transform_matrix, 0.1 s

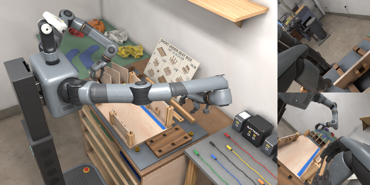R 545 -447 301, -5 31 -95, -17 93 31, 46, tips 17 16 123, 26 78 125, 6 78 125, -13 40 66. L 358 209 157, -1 0 -100, 99 -14 -1, 24, tips 17 -26 123, 25 -67 124, 6 -67 124, -14 -67 121. Base. Camera -204 -1165 1196, 42 66 -62, 84 -54 1
right matrix: -0.985 -0.168 -0.045 0.545 -0.174 0.935 0.311 -0.447 -0.010 0.314 -0.949 0.301; gripper: 0.046; thumb: 0.017 0.016 0.123; index: 0.026 0.078 0.125; middle: 0.006 0.078 0.125; ring: -0.013 0.040 0.066
left matrix: 0.140 0.990 -0.013 0.358 0.990 -0.140 -0.001 0.209 -0.003 -0.013 -1.000 0.157; gripper: 0.024; thumb: 0.017 -0.026 0.123; index: 0.025 -0.067 0.124; middle: 0.006 -0.067 0.124; ring: -0.014 -0.067 0.121
base: 0.000 0.000 0.000

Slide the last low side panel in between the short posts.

right matrix: -0.985 -0.168 -0.045 0.545 -0.174 0.935 0.310 -0.447 -0.010 0.313 -0.950 0.301; index: 0.027 0.078 0.125; ring: -0.013 0.040 0.067
left matrix: 0.147 0.989 -0.010 0.364 0.989 -0.147 0.006 0.242 0.004 -0.011 -1.000 0.147; index: 0.026 -0.068 0.125; ring: -0.015 -0.067 0.121
